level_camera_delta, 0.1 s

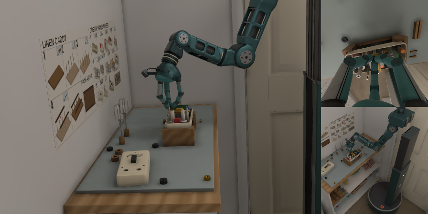R 6 390 1521, 0 100 0, 76 0 65, 5, tips 0 -13 152, 8 5 151, -8 5 151. Base. Camera 527, -2 25 97, 100 8 0

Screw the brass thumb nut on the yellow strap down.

R501499500500488500505t500501500i505503503m496502503 B500500500
